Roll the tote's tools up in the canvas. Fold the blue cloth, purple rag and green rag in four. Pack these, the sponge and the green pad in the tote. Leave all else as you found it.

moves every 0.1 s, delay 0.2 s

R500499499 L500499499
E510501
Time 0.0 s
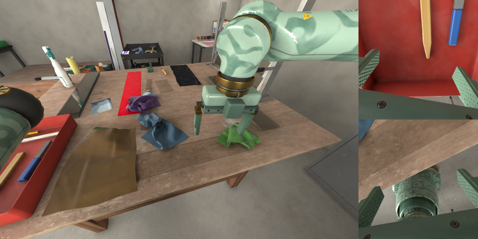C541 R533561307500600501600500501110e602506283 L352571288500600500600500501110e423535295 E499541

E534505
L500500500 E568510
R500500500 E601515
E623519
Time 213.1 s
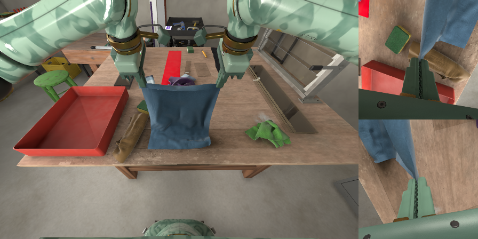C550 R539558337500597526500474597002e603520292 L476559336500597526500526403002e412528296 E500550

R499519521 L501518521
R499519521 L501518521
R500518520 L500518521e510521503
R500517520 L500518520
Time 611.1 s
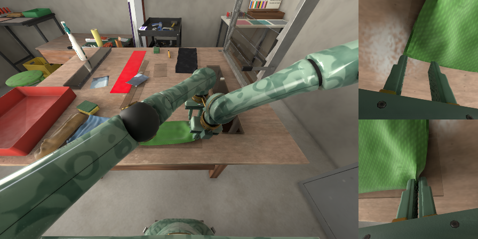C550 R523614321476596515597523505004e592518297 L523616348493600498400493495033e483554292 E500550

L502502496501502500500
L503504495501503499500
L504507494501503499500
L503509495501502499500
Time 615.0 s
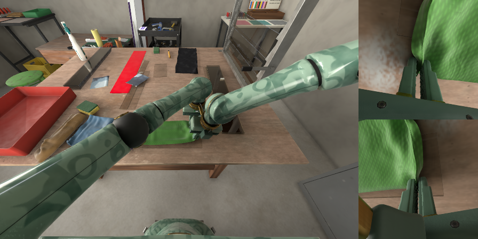C550 R523614321476596515597523505004e592518297 L521623346494600501400494501008e474563293 E500550

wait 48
R499498500500500499500e500500500 L497498500
R498496500500500497500e498501501 L495492501
R497495500500500496500e495502502 L495488501499499500500
R497496499500500496500e496502502 L496486501
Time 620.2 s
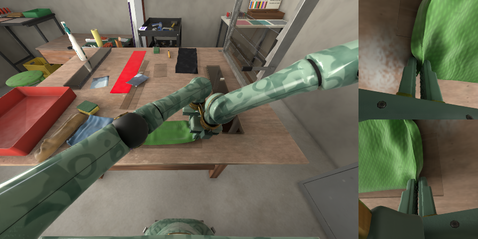C550 R523614321477596515597523505004e591518297 L521623345494600501400494501008e474564293 E500550

R497496499500500497500e494501502 L496485501
R497496499500500497500e494501502 L496486501
R496495500500500496500e495501502 L496486501
R497496500500500496500e495502502 L497487500
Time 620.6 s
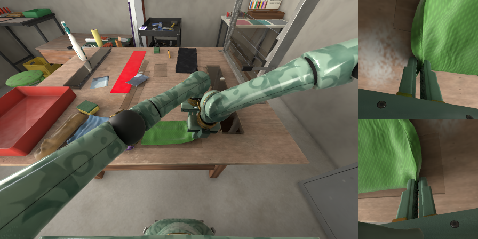C550 R522612321482597515598518505004e590518298 L519617346494600500400494500008e471562295 E500550

R498497499 L498491500
hold
hold
R500500500
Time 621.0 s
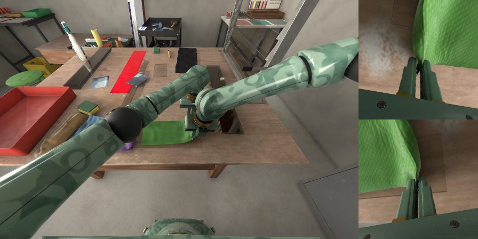C550 R521611321486598515599513505004e588518299 L518613347494600500400494500008e470561296 E500550

hold
hold
R496497499500501499500 L496496499
R492493499500501498500 L492492499500500499500
R486488499500502497500 L486487499500500498500
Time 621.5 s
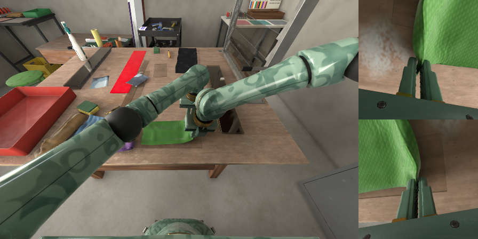C550 R521611321486598515599513505004e588518299 L518613346494600500400494500008e470561296 E500550

R482484499500502496500 L483483498500500498500
R479483499499502496500 L481482498500500498500
R479485498499503496500 L481483498500500498500
R478487498500502496500 L479486498500500498500
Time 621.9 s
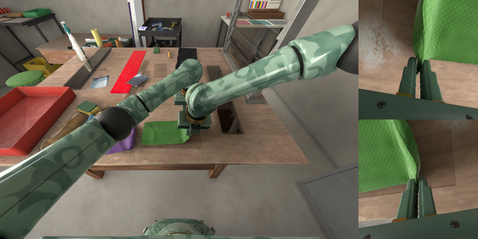C550 R515606321491598515600509503004e581515299 L512607346497600500400497500008e463562297 E500550

R477489498500501496500 L478488498500500497500
R476491499500501496500 L476491498500500497500
R475493499500500496500 L475493498499500497500
R475495498500500497500 L475495498499500497500
